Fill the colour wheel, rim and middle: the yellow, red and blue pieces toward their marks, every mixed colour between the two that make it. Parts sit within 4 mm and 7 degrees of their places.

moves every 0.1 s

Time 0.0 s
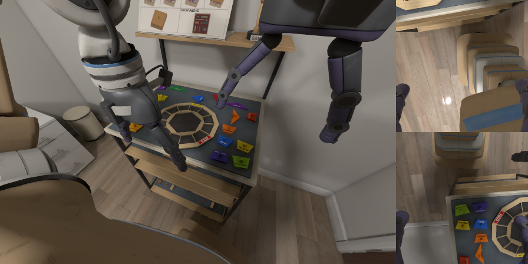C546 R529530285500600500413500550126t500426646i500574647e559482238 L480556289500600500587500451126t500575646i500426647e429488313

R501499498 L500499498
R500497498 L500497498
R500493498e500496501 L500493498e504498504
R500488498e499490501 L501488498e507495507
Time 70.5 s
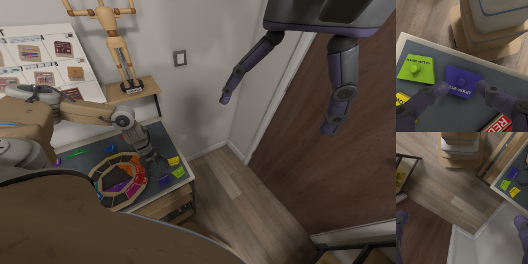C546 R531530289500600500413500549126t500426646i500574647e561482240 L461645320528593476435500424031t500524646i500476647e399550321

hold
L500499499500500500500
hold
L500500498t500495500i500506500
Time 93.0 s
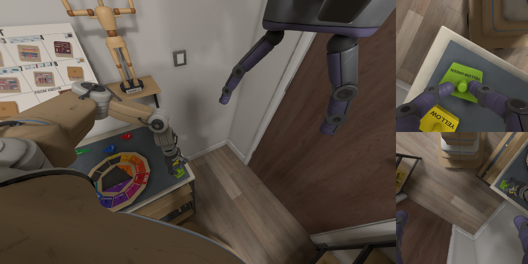C546 R531530289500600500413500549126t500426646i500574647e561482240 L479654330512599492449500414014t500514646i500484647e425554333

Lt500494500i500505500
Lt500499500i500506500
Lt500496498i500506498
L500497499t500492495i500512494
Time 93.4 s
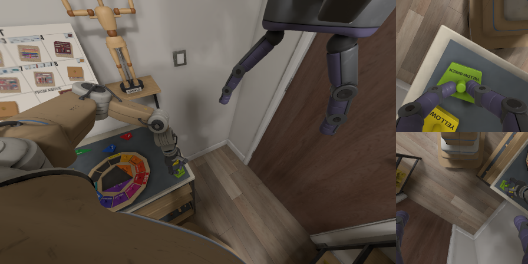C546 R531530289500600500413500550126t500426646i500574647e561482240 L479654330512599493449500414008t500511647i500487647e425555333

L498488498t500488494i500516492
L494476499
L482468500500498500500
L468467500500496500500
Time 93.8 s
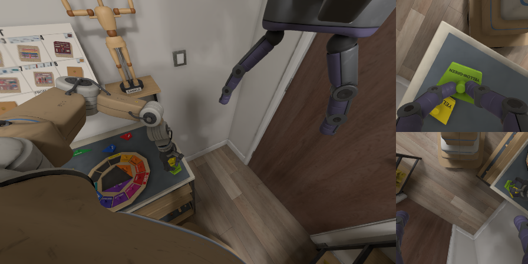C546 R531530289500600500413500549126t500426646i500574647e561482240 L473644330513599493450500413007t500510646i500487646e419550332

L454478501500495500500
L444490502500495500500
L438497503500494500500
L435499502500493501500
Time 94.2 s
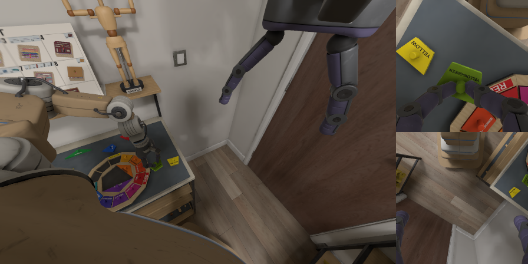C546 R531530289500600500413500549126t500426646i500574647e561483240 L449640332514599495458501409007t500510646i500487646e398545321

L435499502500493501500
L435498502499494501500
L435498503500494501500
L435499503500493500500
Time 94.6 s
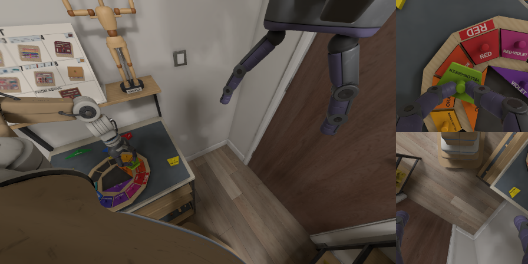C546 R531530289500600500413500549126t500426646i500574647e561482241 L421640334514599496467500406007t500510646i500487646e383542304

L436499502500493500500
L435499502500493501500e489499478
L437499503500494501500
L441501502500494501500
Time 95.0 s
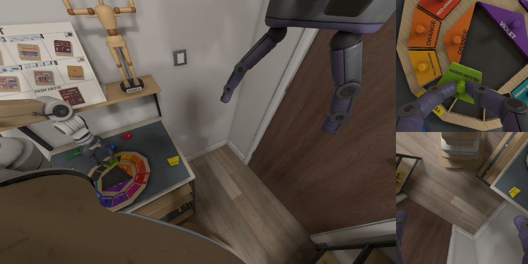C546 R532529289500600500413500549126t500426646i500574647e562483241 L393640336515599496477500403007t500510646i500487646e377540294

L454509501501495501500
L469517501501497501500
L483516500
L493511499500499501500
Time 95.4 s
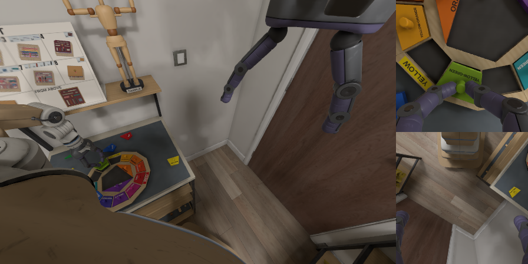C546 R532529289500600500413500550126t500426646i500574647e562482240 L381647337515599497480500402007t500510646i500487646e378541296

L499504499
hold
hold
hold
hold
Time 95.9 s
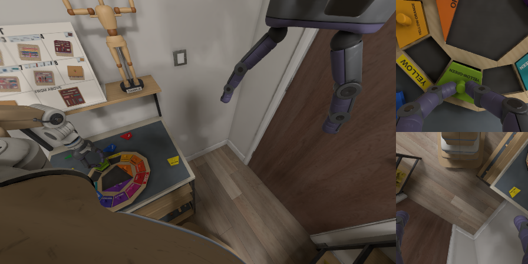C546 R532529289500600500413500549126t500426646i500574647e562482240 L381648337514599497481500402007t500510646i500487646e378541297

hold
L501499499
L502499499
hold
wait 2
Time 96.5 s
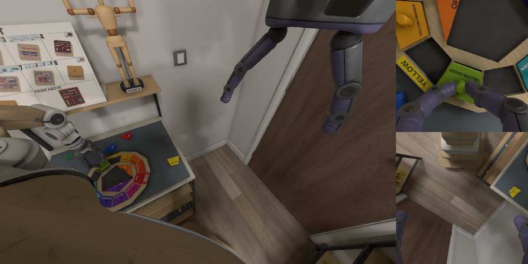C546 R532529289500600500413500549126t500426646i500574647e562482241 L381648337514599497481500402007t500510646i500487646e379541297

L500499497500499500500
L500501497500497500500
L500502497
L501502498
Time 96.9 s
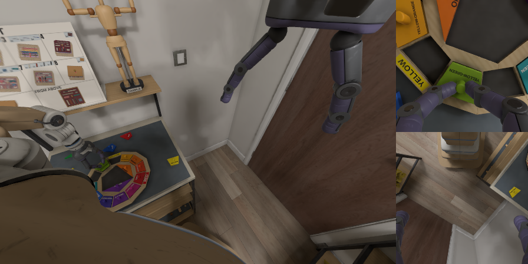C546 R532529289500600500413500549126t500426646i500574647e562482240 L381649337514599497484500401007t500510646i500487646e379541297

L501502499
L500502499
L500502499
L501502498
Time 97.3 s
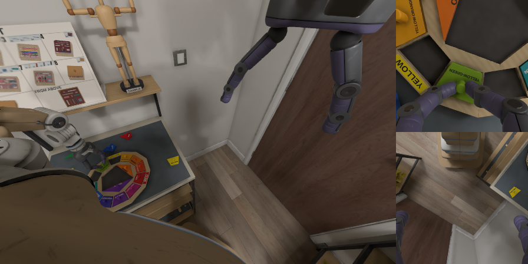C546 R532529289500600500413500549126t500426646i500574647e562482240 L381651337515599497484500401007t500510646i500487646e379542298

hold
hold
hold
L500499499t500495498i500508497
Lt500499500i500501500
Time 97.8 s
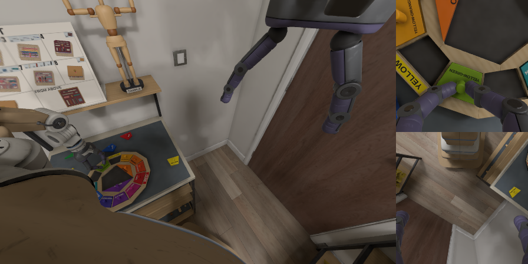C546 R532529289500600500413500549126t500426646i500574647e562482240 L381651337514599498484500401007t500511646i500487646e379542298

Lt500502500i500498500
L500496498t500504500i500496500
L499487495t500512500i500490500
L496478489501498500500t500512500i500490500
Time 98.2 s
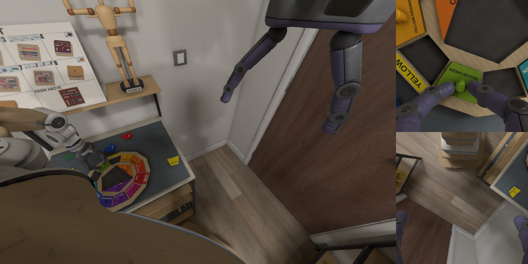C546 R532529289500600500413500549126t500426646i500574647e562482240 L380649336514599498484500401018t500517646i500482647e378541297

L488476474500495500500t500508500i500494500e486493469
L480479458500493501500t500502500e485492457
L474488446500491500500e487491452
L471496442500490500500e491491454
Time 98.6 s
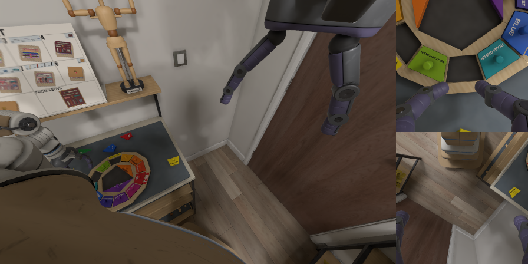C546 R532530289500600500413500549126t500426646i500574647e562482241 L372643321514599500493501400031t500524646i500476647e372538279

L470499440500489500500e495492455
L471498441500489500500e498493457
L470498439500489500500e501495459
L471499442500489500500
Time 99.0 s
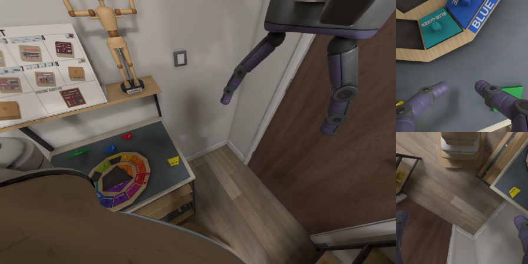C546 R532530289500600500413500549126t500426646i500574647e562483241 L359643296513599502510501401031t500524646i500476647e371535259

L476501453500491500500
L483504465500494500500
L490506478499496500500
L495505488
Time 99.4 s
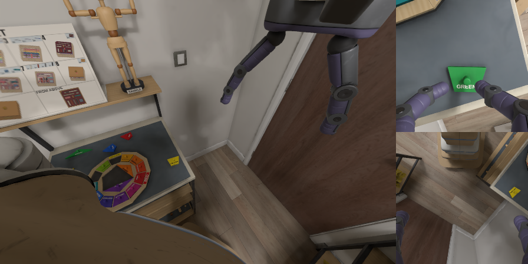C546 R532530289500600500413500550126t500426646i500574647e562483242 L351645280514599503520501402031t500524646i500476647e372536251

L498503495
hold
hold
hold
hold
